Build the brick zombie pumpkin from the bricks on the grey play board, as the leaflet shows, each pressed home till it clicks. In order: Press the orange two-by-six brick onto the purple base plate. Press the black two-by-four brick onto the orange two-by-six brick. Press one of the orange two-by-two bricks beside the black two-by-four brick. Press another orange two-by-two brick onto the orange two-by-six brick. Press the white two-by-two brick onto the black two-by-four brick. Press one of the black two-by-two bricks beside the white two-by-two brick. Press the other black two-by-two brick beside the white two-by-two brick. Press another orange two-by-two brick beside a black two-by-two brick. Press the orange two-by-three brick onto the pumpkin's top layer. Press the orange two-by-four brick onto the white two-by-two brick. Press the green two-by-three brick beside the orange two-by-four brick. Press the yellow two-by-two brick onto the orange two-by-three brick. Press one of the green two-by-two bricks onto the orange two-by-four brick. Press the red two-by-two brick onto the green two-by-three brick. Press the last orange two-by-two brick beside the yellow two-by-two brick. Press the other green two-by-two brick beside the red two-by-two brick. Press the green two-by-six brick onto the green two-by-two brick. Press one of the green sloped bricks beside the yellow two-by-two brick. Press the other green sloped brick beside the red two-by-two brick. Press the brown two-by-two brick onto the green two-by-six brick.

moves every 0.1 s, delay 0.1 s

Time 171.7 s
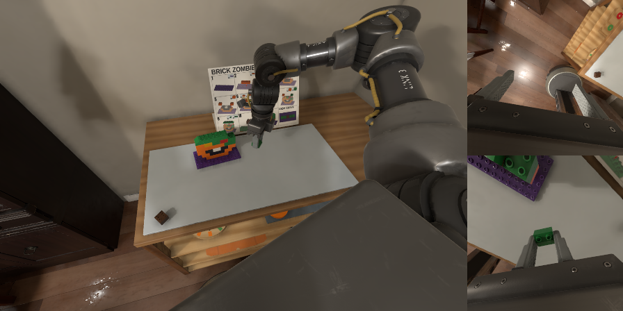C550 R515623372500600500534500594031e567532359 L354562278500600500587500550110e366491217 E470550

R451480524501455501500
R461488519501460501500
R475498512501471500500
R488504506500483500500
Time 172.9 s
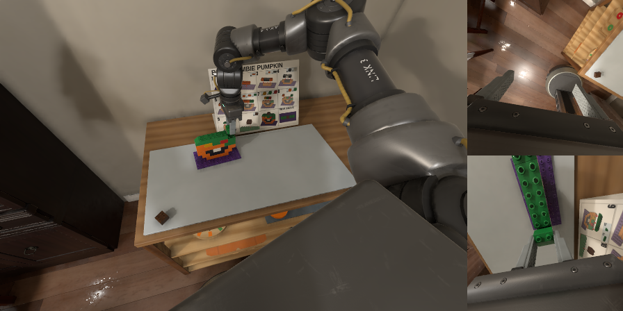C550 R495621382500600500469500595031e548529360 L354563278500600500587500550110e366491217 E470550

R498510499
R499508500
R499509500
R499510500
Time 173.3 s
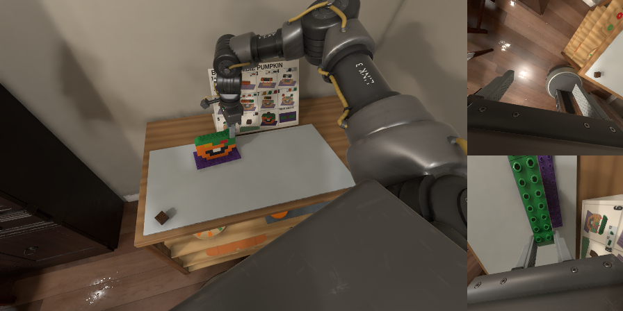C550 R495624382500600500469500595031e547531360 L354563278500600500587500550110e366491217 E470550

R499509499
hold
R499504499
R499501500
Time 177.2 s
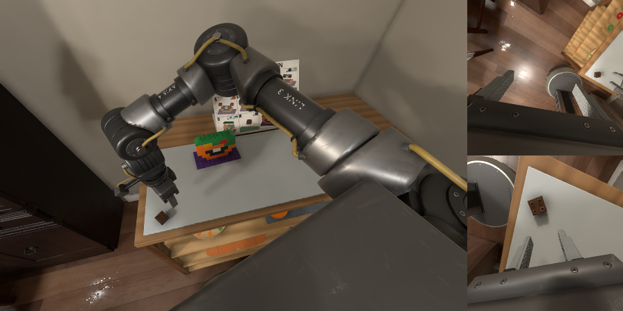C550 R441638312500600500424500565048e488541338 L354563278500600500587500550110e366491217 E470550

R488515484500495500500
R496508495
hold
hold
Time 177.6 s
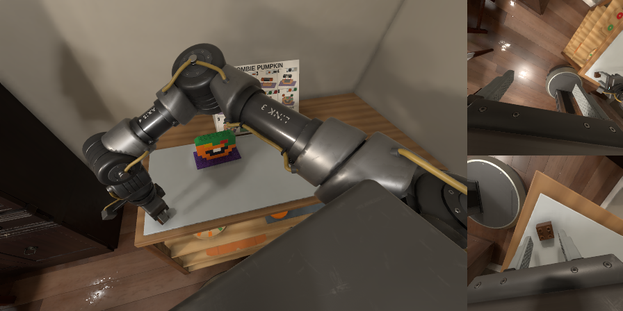C550 R438642307501600500421500561048e484544334 L354563278500600500587500550110e366491217 E470550

hold
R500501500
R500509500
R500517500
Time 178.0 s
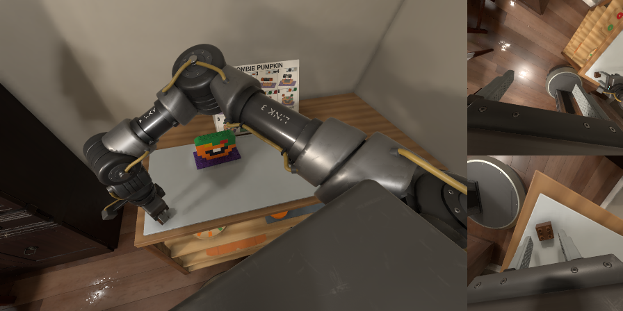C550 R438643308500600500421500561048e484545335 L354563278500600500587500550110e366491217 E470550

R500520500
R499517500
R500510500
hold
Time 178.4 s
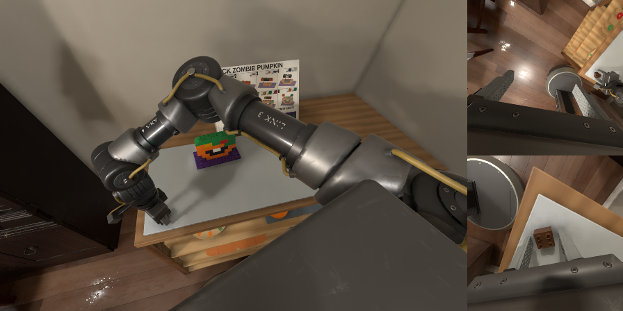C550 R438650307501600500421500561048e483550334 L354563278500600500587500550110e366491217 E470550

hold
R500500500
hold
R500500500500499500460
R500500500500499500460
R500500500500500500460
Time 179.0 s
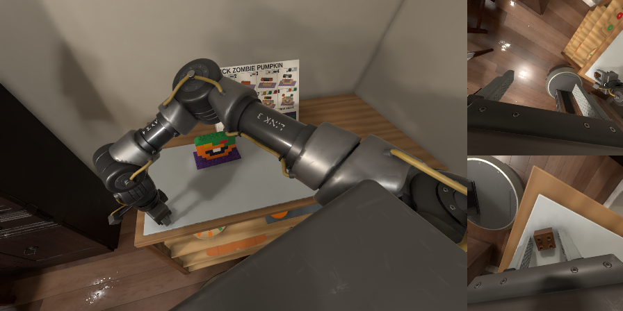C550 R438650307500600500421500561042e483550334 L354563278500600500587500550110e366491217 E470550

R500500500500501500465
hold
hold
R501495501
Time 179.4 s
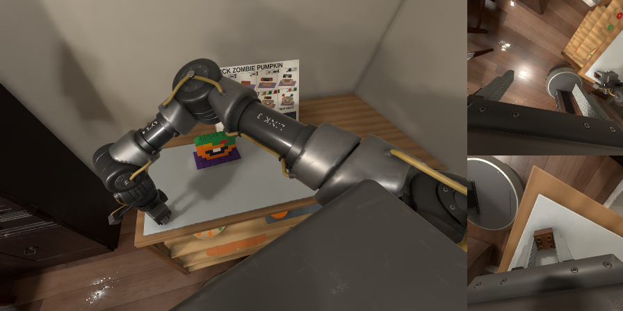C550 R437650307500600500421500561031e483550334 L354563278500600500587500550110e366491217 E470550

R501489501
R506480510
R515473524500502500500
R523468539500506500500
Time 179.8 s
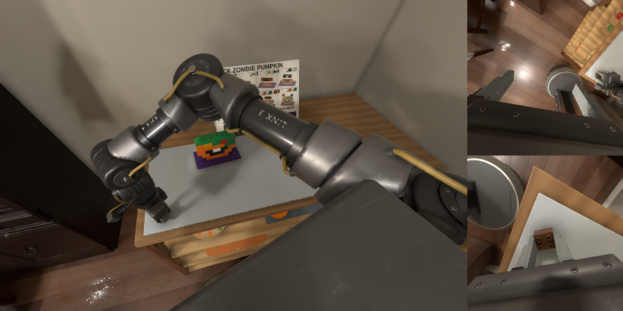C550 R439645310500600501421500561031e487545337 L354563278500600500587500550110e366491217 E470550

R529469548499510500500
R531472552499513500500
R532473553500513500500e545477525
R532473553500513500500e544478521
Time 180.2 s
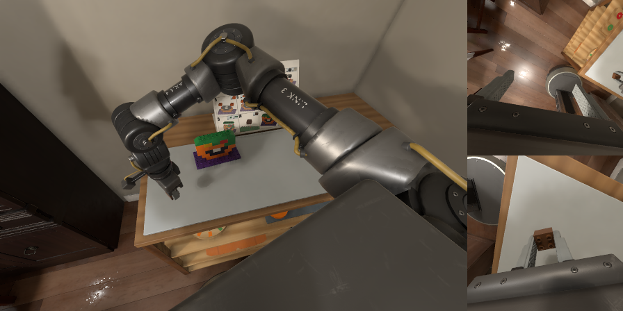C550 R450634328500600500430500572031e503536348 L354563278500600500587500550110e366491216 E470550

R532473553500513500500e544479518
R531474552500513500500
R531474553500513499500
R532474554500513499500
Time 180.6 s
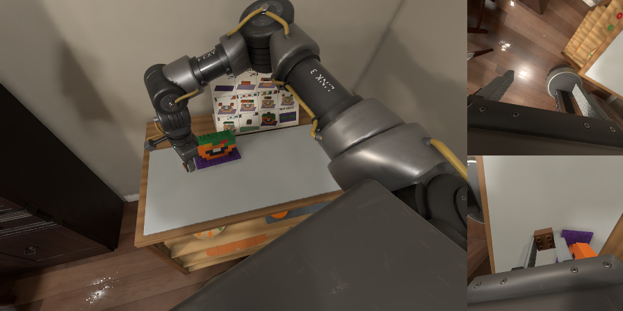C550 R464622351500600500446500584031e520529354 L354563278500600500587500550110e366491217 E470550

R531474553500513500500
R531478551501513500500
R529486548501513500500
R522497537500512500500
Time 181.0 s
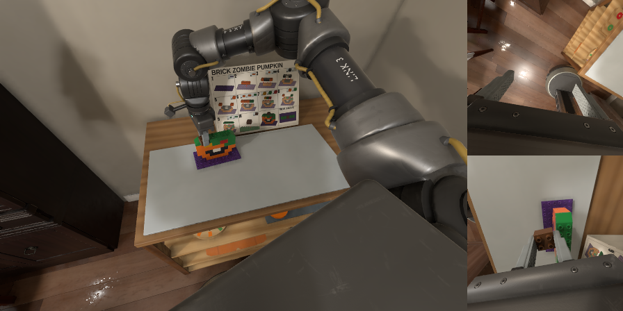C550 R476613371500600500461500592031e532525357 L354563278500600500587500550110e366491217 E470550

R513507522500509500500
R505510509
R501506502
hold
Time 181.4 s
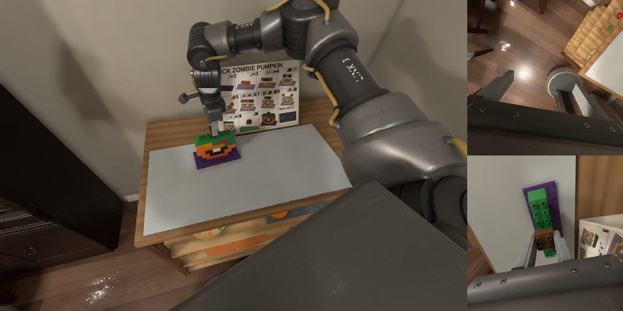C550 R479616377500600500469500595031e534527358 L354563277500600500587500550110e366491216 E470550

R500500499
hold
R500501500
R500504500
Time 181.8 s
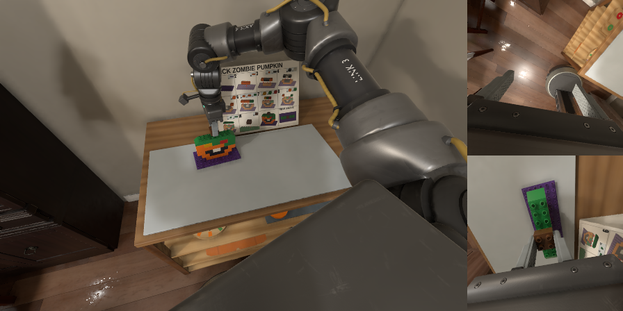C550 R479616377500600500469500595031e534527358 L354563278500600500587500550110e366491217 E470550

R500507500
R500508500
R500507500
R500508500
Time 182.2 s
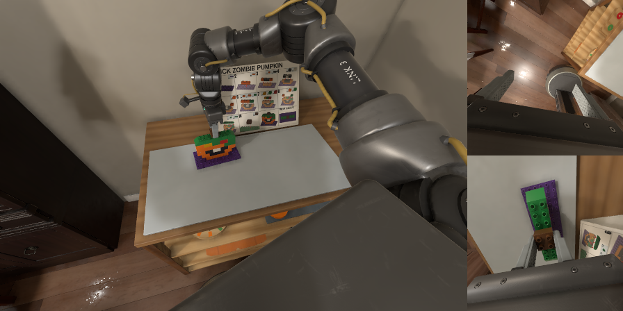C550 R479619377500600500469500595031e534529358 L354563278500600500587500550110e366491217 E470550

R500510499
R500509500
R500508500
R500503500
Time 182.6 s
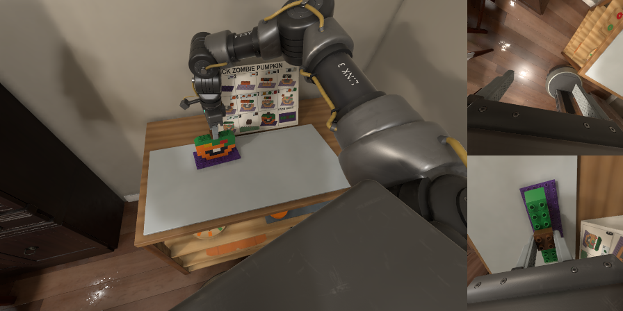C550 R479620377500600500469500595031e534530359 L354563278500600500587500550110e366491217 E470550

R500501500
hold
R500500500500500500500
hold
hold
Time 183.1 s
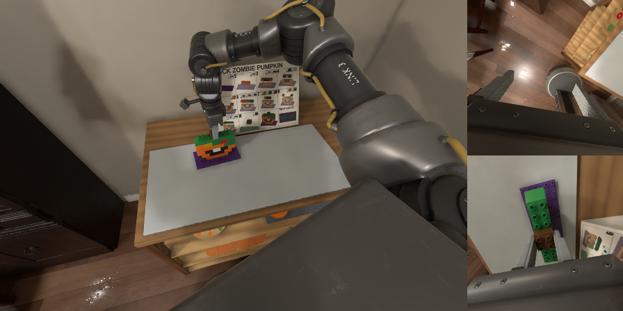C550 R479620377500600500469500595031e534530358 L354563278500600500587500550110e366491217 E470550

R500500500500500500529
hold
hold
hold
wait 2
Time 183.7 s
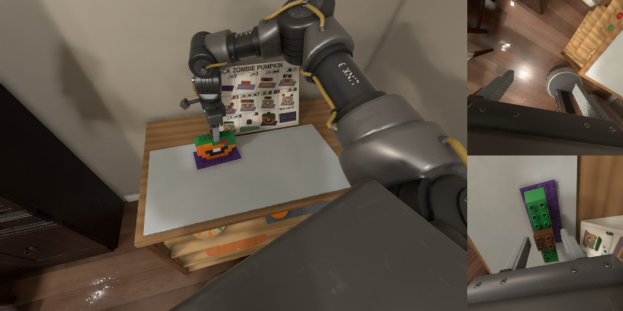C550 R479620377500600500469500595060e534530358 L354563278500600500587500550110e366491217 E470550

hold
R500495499
R500487499
R500474499
R502463497e503474493
